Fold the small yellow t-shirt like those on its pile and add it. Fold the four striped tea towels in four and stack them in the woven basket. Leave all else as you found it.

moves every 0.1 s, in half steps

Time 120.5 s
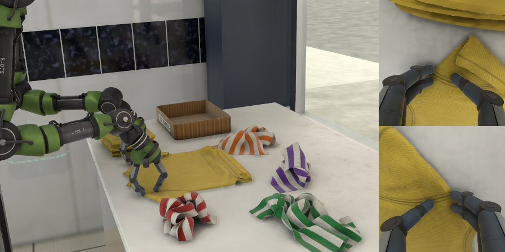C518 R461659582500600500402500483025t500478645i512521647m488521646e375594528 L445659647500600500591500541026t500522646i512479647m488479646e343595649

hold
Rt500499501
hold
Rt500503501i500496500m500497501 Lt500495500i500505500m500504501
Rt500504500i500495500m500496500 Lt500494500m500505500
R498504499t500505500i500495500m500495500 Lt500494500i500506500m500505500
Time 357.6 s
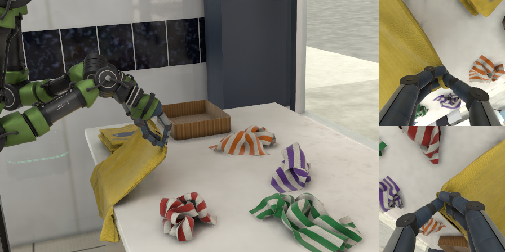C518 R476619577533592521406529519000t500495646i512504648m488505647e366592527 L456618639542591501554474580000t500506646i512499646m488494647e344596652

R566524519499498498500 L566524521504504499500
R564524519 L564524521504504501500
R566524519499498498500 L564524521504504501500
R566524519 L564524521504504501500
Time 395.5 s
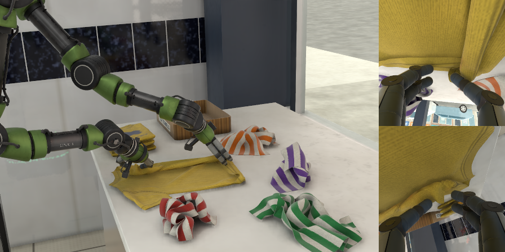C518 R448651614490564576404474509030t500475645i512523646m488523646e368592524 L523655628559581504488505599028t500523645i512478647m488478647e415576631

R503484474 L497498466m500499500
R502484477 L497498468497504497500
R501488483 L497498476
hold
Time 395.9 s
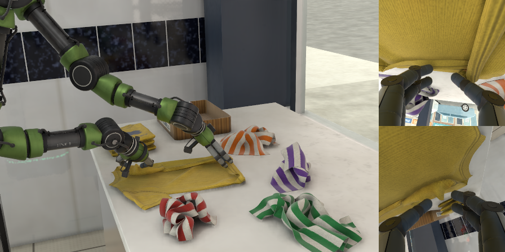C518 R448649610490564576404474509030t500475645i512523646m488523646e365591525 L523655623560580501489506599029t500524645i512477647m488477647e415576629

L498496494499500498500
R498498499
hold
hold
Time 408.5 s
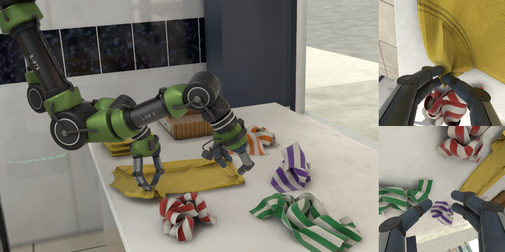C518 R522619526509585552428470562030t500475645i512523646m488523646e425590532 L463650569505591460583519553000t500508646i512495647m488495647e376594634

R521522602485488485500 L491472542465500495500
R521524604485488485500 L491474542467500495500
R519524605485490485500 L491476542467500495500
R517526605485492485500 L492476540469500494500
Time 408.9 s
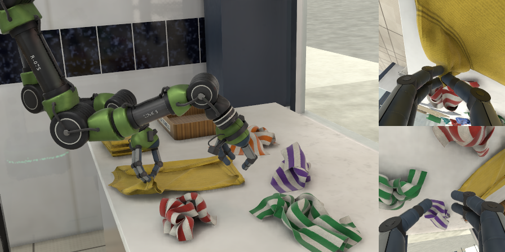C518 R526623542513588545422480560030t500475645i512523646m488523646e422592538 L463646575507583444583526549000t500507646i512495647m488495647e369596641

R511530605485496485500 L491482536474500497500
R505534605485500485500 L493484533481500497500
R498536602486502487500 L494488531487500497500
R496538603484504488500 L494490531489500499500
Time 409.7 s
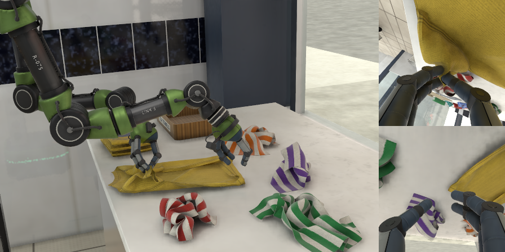C518 R528635573525592530422501563030t500475645i512523646m488523646e417593548 L461641585509571430584532544000t500507646i512495647m488495647e360597646

R496538603484506488500 L494490531491498496500
R495536599487504489500 L494492529491500498500
R495526572490502493500 L495494520494500500500
R496514543495502495500
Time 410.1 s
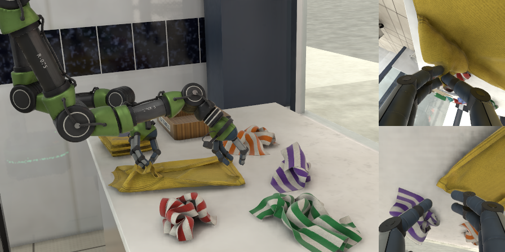C518 R528641588531593522424510564030t500475645i512523646m488523646e418593553 L461640589510568427584533542000t500507646i512495647m488495647e357597647

R499504517
L498498501
hold
hold
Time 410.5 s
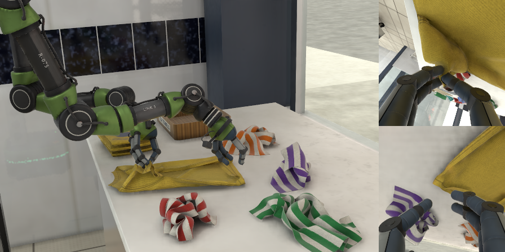C518 R528642590532593520425512565030t500475645i512523646m488523646e418592554 L461640589510567427584534542000t500507646i512495647m488495647e357597647

R504516501498498509500
R511534503494496516500
R516548506493496525500
R521554507493494527500
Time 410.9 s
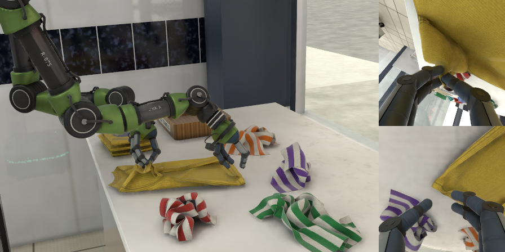C518 R529646591525595519423508563030t500475645i512523646m488523646e423591556 L460640589510567427584534542000t500507646i512495647m488495647e357597647

R521556507494494529500
R518554505493496527500
R511536503
R505520503497498511500
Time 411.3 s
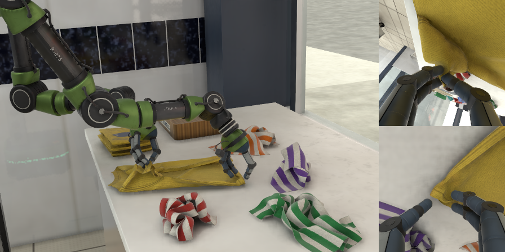C518 R532655592511598516421499561030t500475645i512523646m488523646e433585560 L461640589510567427584534542000t500507646i512495647m488495647e357597647

R500506500
hold
hold
hold
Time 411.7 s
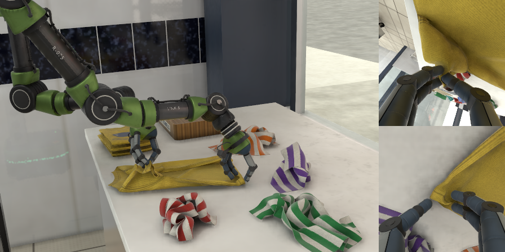C518 R532656591508598516421497561030t500475645i512523646m488523646e435584560 L460640589510567427584534542000t500507646i512495647m488495647e357597647

hold
R498502501
R498506501
R498510501
R498510501
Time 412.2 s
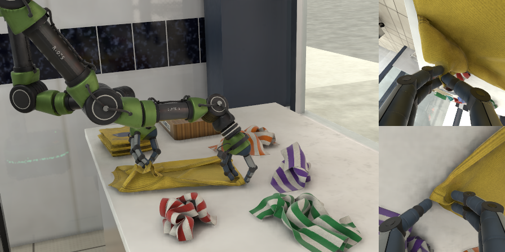C518 R532657592508598516421497561030t500475645i512523646m488523646e435584560 L461640589510567427584534542000t500507646i512495647m488495647e357597647

R498512501
R498512501
R498512501498502499500
R498512499
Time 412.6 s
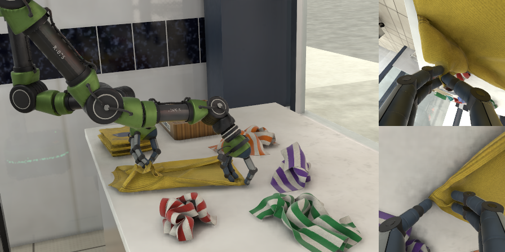C518 R532659592509598515421498561030t500475645i512523646m488523646e436584561 L461640589510567427584534542000t500507646i512495647m488495647e357597647

R498512499
R498498499500500500500i500500501
hold
hold
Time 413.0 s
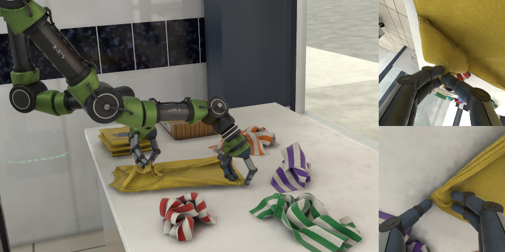C518 R532659592509599515421498561030t500475645i512523646m488523646e436583561 L460640589510567427584534542000t500507646i512495647m488495647e357597647

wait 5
R498502499
R498504501
hold
hold
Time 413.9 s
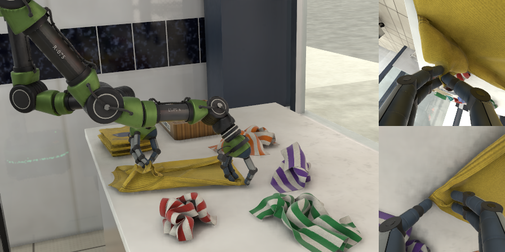C518 R532659592509599515421498561030t500475645i512523646m488523646e436584561 L460640589510567427584534542000t500507646i512495647m488495647e357597647

hold
R498502499i500501501
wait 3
Rt500505500i500495500m500496500
R494504502
R493504504m500496500
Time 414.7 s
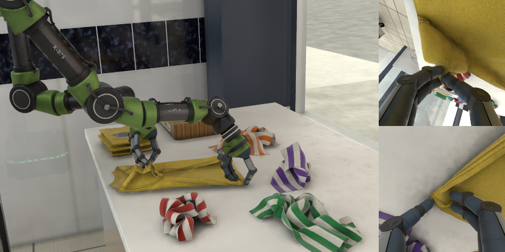C518 R532659592508599515421498561024t500479645i512520646m488521646e436584561 L460640589510567427584534542000t500507646i512495647m488495647e357597647

R491502505t500505500i500496500m500496500
R491502505t500505500i500496500m500496500
R491502505t500505500m500496500
R493504504t500505500i500497501m500496500
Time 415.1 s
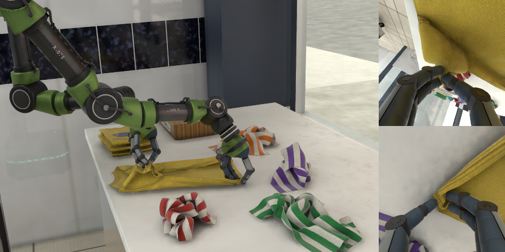C518 R531659593509599515421498561014t500484645i512515646m488516646e435584561 L460640589510567427584534542000t500507646i512495647m488495647e357597647

R491504505t500505500i500497501m500496500
R491502505t500505500m500496500
R491502505t500505500i500497501m500496500
R491502505t500505500i500498501m500496500
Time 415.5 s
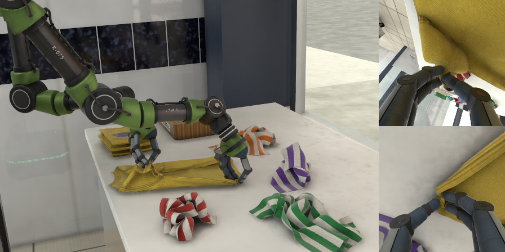C518 R530659593509599515421498561004t500490645i512510645m488512646e435584561 L460640589510567427584534542000t500507646i512495647m488495647e357597647

R491504505t500505500i500498501m500496500
Rt500505500i500498501m500495500
Rt500506499i500498501m500495500
R494504502t500502499i500497501m500494500
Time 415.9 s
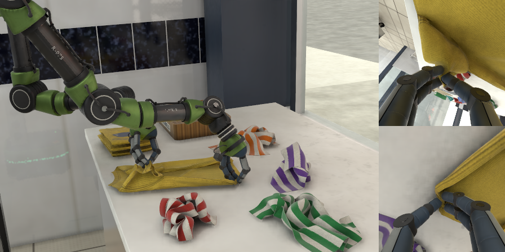C518 R530659594509598515421498561000t500491647i512508646m488510647e434585561 L460640589510567427584534542000t500507646i512495647m488495647e357597647

Ri500496501m500493499
Rm500492499
Rt500504498i500501500m500496498
Rt500514494i500494497m500490495
Rt500523488i500487493m500484491
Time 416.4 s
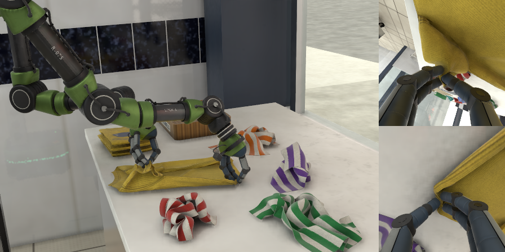C518 R529659594509599515421498561000t500490647i512506646m488507648e434585561 L460640589510567427584534542000t500507646i512495647m488495647e357597647

Rt500529484i500482491m500479489
Rt500528484
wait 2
R496488507498512494500 L497496513
R496474516497524488500 L496492528498500499500
R494464524497536482500 L493490541496500499500
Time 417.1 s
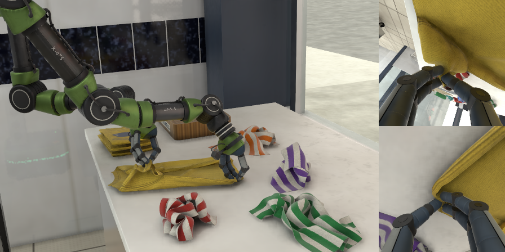C518 R529657595513598513425501566000t500492646i512506646m488506647e433585562 L460639592510567426584534542000t500507646i512495647m488495647e357597647

R494460529497540482500t500526485 L491492548496500499500
R492466531499542482500 L490496553
R495476533501542483500 L489500557496500501500
R495482535504544484500 L490506559
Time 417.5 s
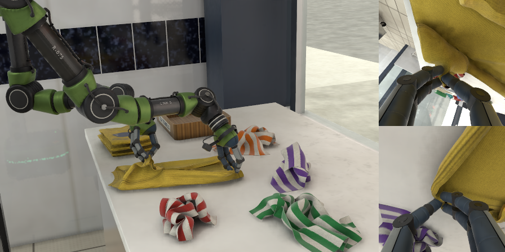C518 R529652600525597509442507581000t500492646i512506646m488506647e432585565 L459639600510565425584535541000t500507646i512495647m488495647e354597648

R495488535506544484500 L490510559
R495490535506544484500 L492512558498498501500
R493494535506542486500 L492514558499498502500
R493500535506542486500 L490520559499496502500
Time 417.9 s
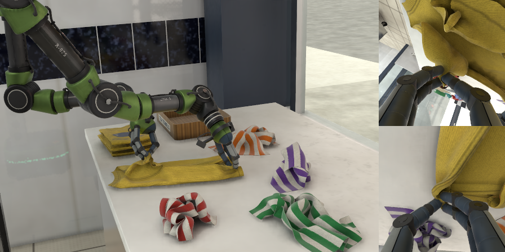C518 R528651605534594505464508593000t500492646i512506646m488506647e433583570 L458641609510564424584536541000t500507646i512495647m488495647e351597647

R494506537508540485500 L490526559
R492510538508540485500 L489530557499496504500
R493510535508538485500 L491528555
R495508526507530490500 L492522540
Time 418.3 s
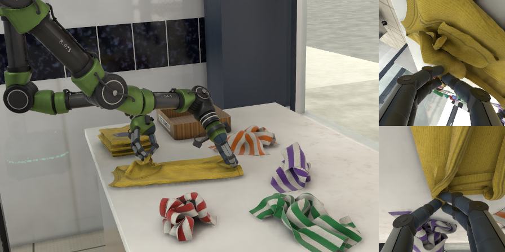C518 R528653611542591501485506599000t500492646i512506646m488506647e436578576 L457645618510564424582538543000t500507646i512495647m488495647e350596646

R496504514
R497500505
hold
R498498499500500500500
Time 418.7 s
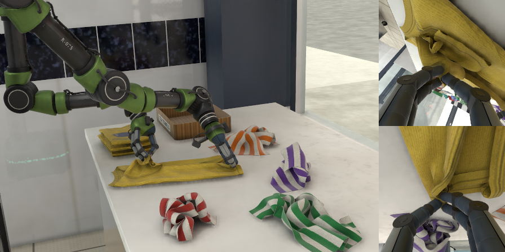C518 R528653612544590500490505599000t500492646i512506646m488506647e437576578 L457646620510564424582538543000t500507646i512495647m488495647e351596646

hold
hold
R496500501499502498500 L499492488
R496502501501504498500 L499486475
R495504504501508498500 L498482463
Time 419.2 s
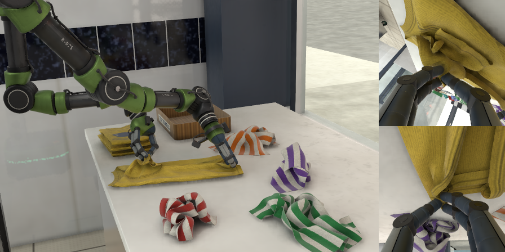C518 R527654613544590499491505599000t500492646i512506646m488506647e437576579 L457646619510564424582538543000t500507646i512495647m488495647e350596646

R495506504501508498500 L497480459
R493506504501508498500 L499480459
R493506504501508496500 L499480459
R493506504501508496500 L499480459499500498500
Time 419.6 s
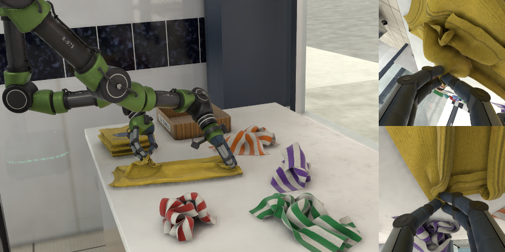C518 R527655614546589498495505600000t500492646i512506646m488506647e438575580 L456643613510564424582538543000t500507646i512495647m488495647e350596647

R495506504501508498500 L499480459
L498484470
R496500501500504500500
hold
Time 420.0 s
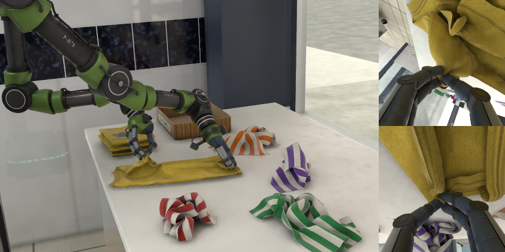C518 R526656614546589497499504600000t500492646i512506646m488506647e439573582 L456640608511564424582538543000t500507646i512495647m488495647e350596647

L499498496500502500500
hold
hold
hold
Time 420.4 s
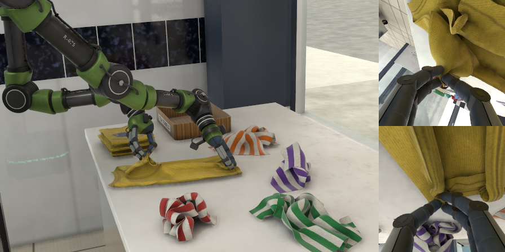C518 R526656614546589496499505600000t500492646i512506646m488506647e439573582 L457640607510564424582538542000t500507646i512495647m488495647e350596647

hold
hold
hold
R497498497
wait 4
Rt500524486i500483492m500480490 L497500497
Rt500514492i500492496m500490494 L496500495
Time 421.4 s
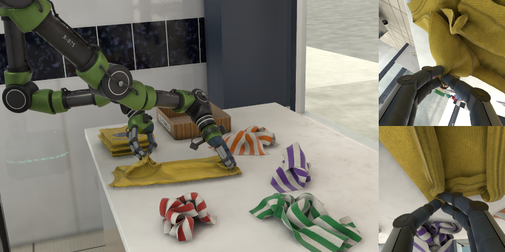C518 R526656614546589496499505600000t500492646i512506646m488506647e439573582 L456640607510564424582538542000t500507646i512495647m488495647e350596647

Rt500496497i500507499m500506498 L496502493
R498498499502500499500t500485500i500516501m500516500 L495502491502500499500
Rt500483500i500518501m500518500 L495502491
Rt500485502m500514501 L495502491
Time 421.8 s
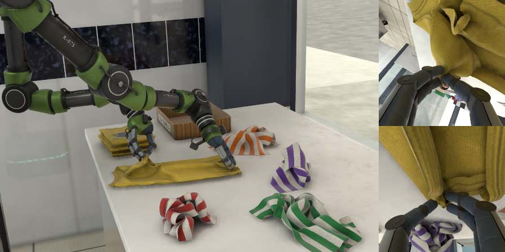C518 R526656614546589497499504600019t500481645i512517646m488517646e439574582 L456641606510565424582537542000t500507646i512495647m488495647e350596647

Rt500494500i500506500m500506500 L495502491
R498498501t500499500 L495504491
R497496503502498499500 L495508495
R495496505 L493512498
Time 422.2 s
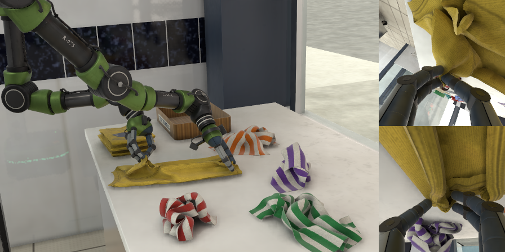C518 R526656614547588497499504600031t500475645i512523646m488523646e439574582 L456641605510565424582537543000t500507646i512495647m488495647e349596648

R496496507503496497500 L490514503
R494496508503496497500 L488514503
R493496512503494497500 L489514505
R490496517503494497500 L490514507
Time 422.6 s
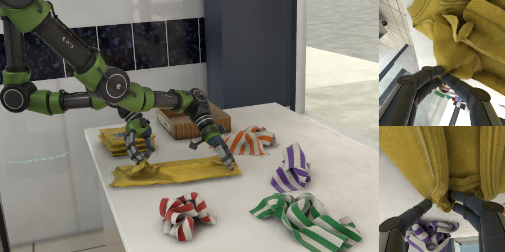C518 R526655616548588500497502600030t500476645i512523646m488523646e437575581 L454644606510565424583537543000t500507646i512495647m488495647e348596648

R491496526505492496500 L490516509
R490496530505492496500 L490516509
R491496534505492496500 L490516509
R490494532505492496500 L490514509
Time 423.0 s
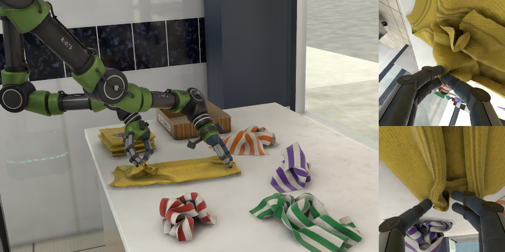C518 R524655620549587504493500600030t500476645i512523646m488523646e435576581 L453646607510565424582537543000t500507646i512495647m488495647e347596648

R493496525 L491510507
hold
hold
hold
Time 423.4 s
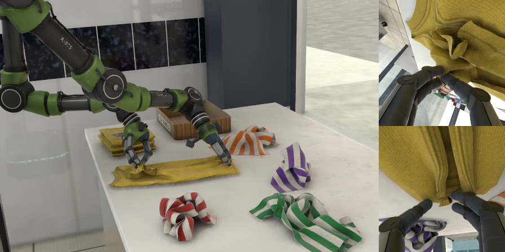C518 R524655624550587506490498600030t500476645i512523646m488523646e435576582 L452648608510565424582537543000t500507646i512495647m488495647e346596647

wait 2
R492470488503488503500 L497504503
R485442477506476507500 L496508507499500498500
R479422464507464510500 L494512510
R475420457507460510500 L494512508
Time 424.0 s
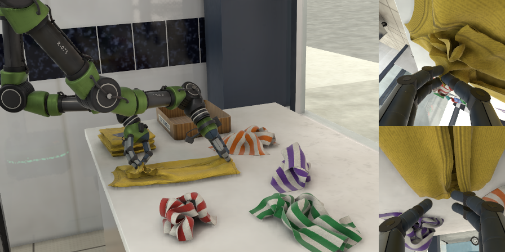C518 R522649622546588513481496598030t500476645i512523646m488523646e430582575 L452649609510564424583537542000t500507646i512495647m488495647e346596647

R479434448507458509500 L495510505
R484450442507456504500
R488462437507456502500 L499506502
R490468434507456502500 L499504502
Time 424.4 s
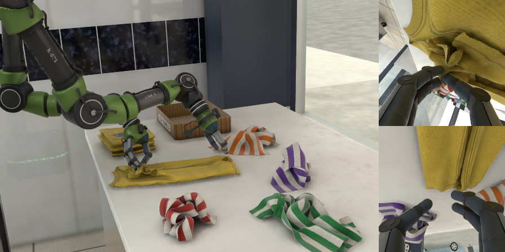C518 R519640614538589526459491591030t500476645i512523646m488523646e422589564 L451650610510564424583537542000t500507646i512495647m488495647e345596647

R489470432507456502500
R489472432507458502500 L499502502
R489472432506458500500
R491470432506458500500 L499502502
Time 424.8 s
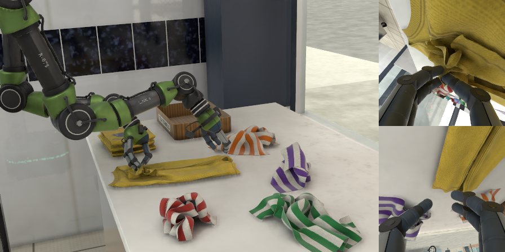C518 R518635604529588537440487579030t500476645i512523646m488523646e416593555 L451651611510564424583537542000t500507646i512495647m488495647e345596647

R492470434506456500500 L499502502
R493472438504458501500 L499502502
R493480454504470501500
R494488473 L498500501
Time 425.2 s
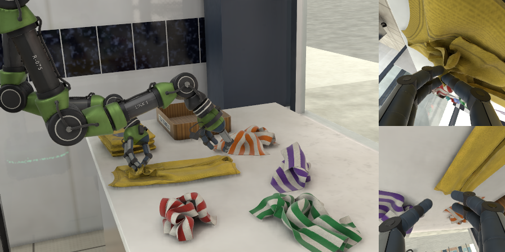C518 R517631594520587545424485563030t500476645i512523646m488523646e413594550 L452651611510564424583537542000t500507646i512495647m488495647e346596647

hold
hold
hold
hold
L498500509
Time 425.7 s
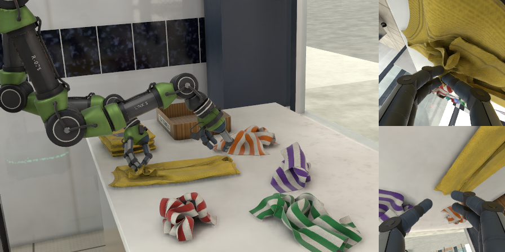C518 R516631593518587546423484561030t500476645i512523646m488523646e412594549 L451651611510564424583537543000t500507646i512495647m488495647e346596647

L499502517
L501504525
L502504529
L502506530
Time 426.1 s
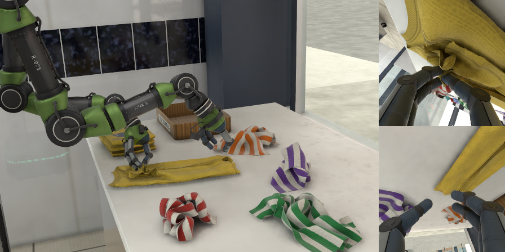C518 R516631593518587546423484561030t500476645i512523646m488523646e412594549 L452652614510564424583537542000t500507646i512495647m488495647e346596646

L502506530
L500506529
L499506527
L500504521
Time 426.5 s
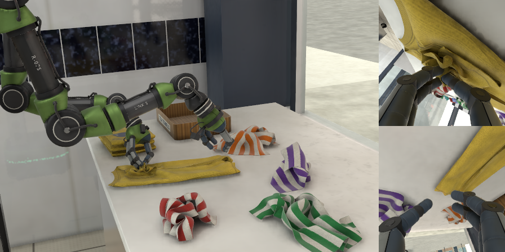C518 R516631593518587546423484561030t500476645i512523646m488523646e412594549 L452653619510564424583537542000t500507646i512495647m488495647e347596646

hold
hold
hold
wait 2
L498500501498500501500t500484491i500510494m500512493
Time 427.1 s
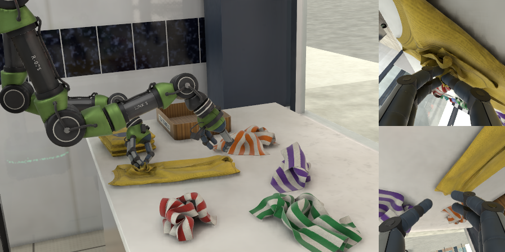C518 R516631593518587546423484561030t500476645i512523646m488523646e412594549 L452653620510564424583537542000t500507646i512495647m488495647e347596646

Lt500502497i500494498m500495497
Lt500515500i500483500m500484499
L498498501501500502500t500518501i500482501m500482500
Lt500516501i500485501m500484501
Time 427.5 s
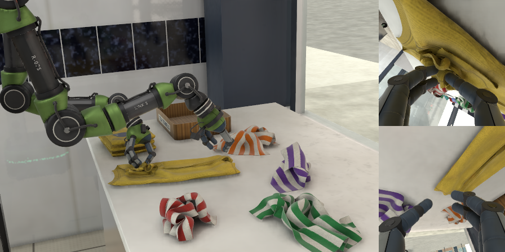C518 R516631593518587546423484561030t500476645i512523646m488523646e412594549 L452653621510564424583537542017t500518645i512483646m488483646e347596645

L499498504t500507500i500494500m500493500
L498498509m500499500
L497498511
L496496514t500498500i500501500
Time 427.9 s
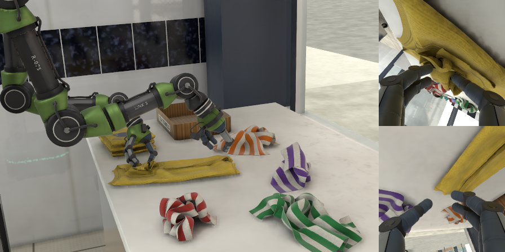C518 R516631593518587546423484561030t500476645i512523646m488523646e412594549 L452653622510564424582538542031t500525645i512477646m488477646e348596645

L495494520t500495499i500504499m500503499
L495492526t500494498i500505499m500504499
L496490530t500501500i500499500m500500501
L497488532t500503501m500498501
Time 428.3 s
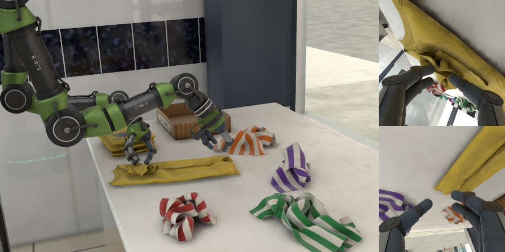C518 R516631593518587546423484561030t500476645i512523646m488523646e412594549 L452652625510564424582538542023t500520644i512480646m488479646e348596645

L497486534i500497501
L497488532t500502501
L496490524
hold
